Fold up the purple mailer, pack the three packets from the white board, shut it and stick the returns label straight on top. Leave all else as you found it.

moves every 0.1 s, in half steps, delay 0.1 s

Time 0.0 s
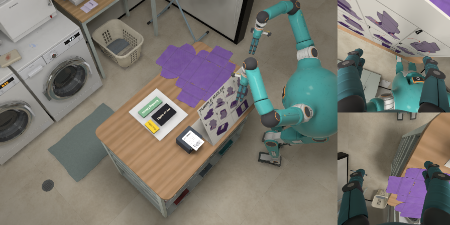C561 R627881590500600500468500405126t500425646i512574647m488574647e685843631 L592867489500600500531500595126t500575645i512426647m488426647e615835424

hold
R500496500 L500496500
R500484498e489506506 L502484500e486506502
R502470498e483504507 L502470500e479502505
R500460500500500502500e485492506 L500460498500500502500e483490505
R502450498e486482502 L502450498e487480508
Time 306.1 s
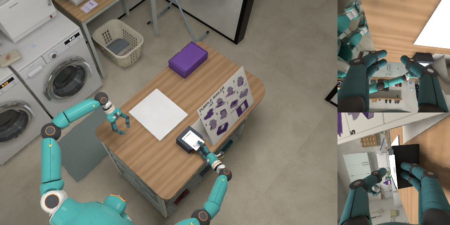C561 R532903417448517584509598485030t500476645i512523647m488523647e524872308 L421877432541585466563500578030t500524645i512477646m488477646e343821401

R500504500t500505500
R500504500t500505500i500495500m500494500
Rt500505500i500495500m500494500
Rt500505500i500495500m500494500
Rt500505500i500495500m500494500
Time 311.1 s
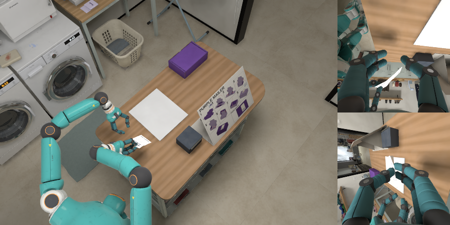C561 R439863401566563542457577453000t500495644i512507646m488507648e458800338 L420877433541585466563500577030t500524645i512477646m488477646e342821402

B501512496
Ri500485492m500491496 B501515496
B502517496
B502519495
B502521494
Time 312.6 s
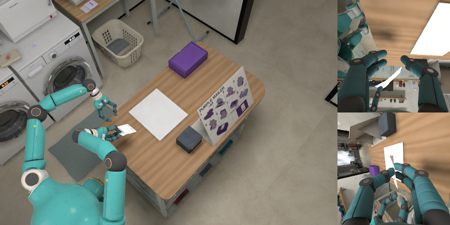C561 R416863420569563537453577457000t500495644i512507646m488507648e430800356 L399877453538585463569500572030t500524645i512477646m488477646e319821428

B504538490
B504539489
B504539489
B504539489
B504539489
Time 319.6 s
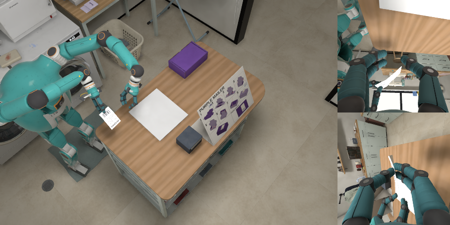C561 R391863453540563433454577544000t500495644i512506646m488508649e327800435 L423877471465585460576500435030t500524645i512477646m488477646e394821550

B501523465
B501521468
B500519470
B500517474
B500515478
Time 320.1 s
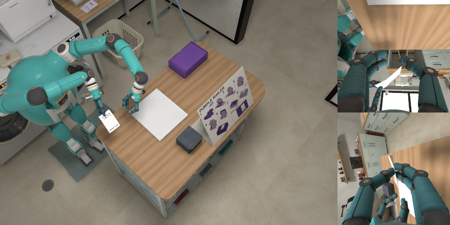C561 R392863449531563428460577550000t500495644i512506646m488508649e326800440 L426877463460585465566500425030t500524645i512477646m488477646e407821545

B500513481
B500510484
B500508488
B500505492
B500503495
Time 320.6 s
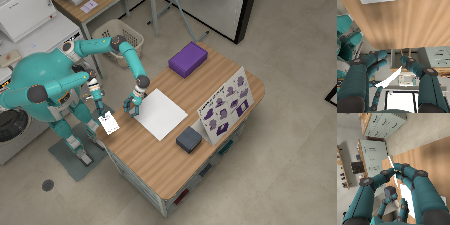C561 R392863447526563426464577553000t500495644i512506646m488508649e326800443 L427877458458585468561500421030t500524645i512477646m488477646e414821542

hold
B500502500
B501503501
B501506501
B501508501
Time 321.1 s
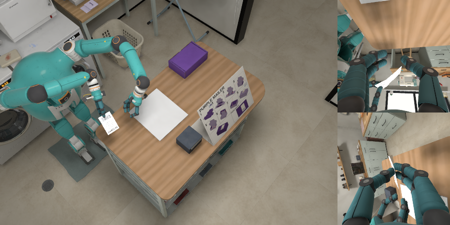C561 R392863447525563426465577553000t500495644i512506646m488508649e326800444 L427877458458585468561500420030t500524645i512477646m488477646e415821542

B500510501
B501512502
B501514502
B501516502
B501518502
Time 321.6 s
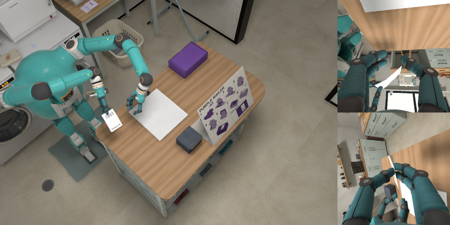C561 R397863452526563426464577553000t500495644i512506646m488508649e331800448 L432877463458585468561500421030t500524645i512477646m488477646e419821547

B501520503
B502521504
B502523504
B502525503
B502527503
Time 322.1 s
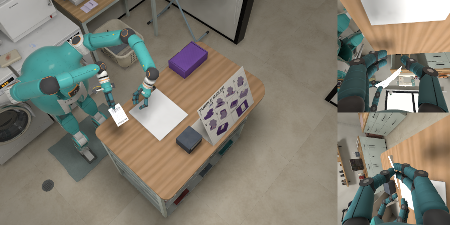C561 R405863461526563427464577552000t500495644i512506646m488508649e340800456 L440877473458585467562500422030t500524645i512477646m488477646e427821556

B502528504
B502529505
B502531505
B502532505
B502533505
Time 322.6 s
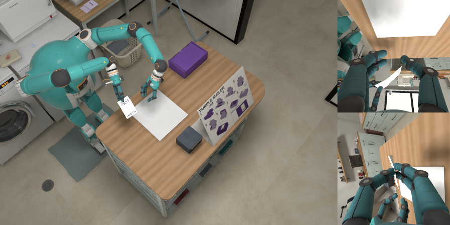C561 R418863474528563427463577552000t500495644i512506646m488508649e352800468 L452877486459585466563500422030t500524645i512477646m488477646e438821569

B502535505
B502536505
B503536505
B503537505
B503538506
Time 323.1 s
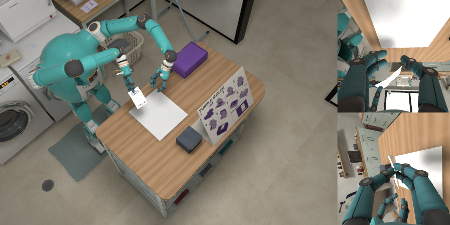C561 R432863490529563428462577551000t500495644i512506646m488508649e367800483 L467877503459585466565500424030t500524645i512477646m488477646e450821586

B502538506
B502539506
B503540506
B503540506
B503540506
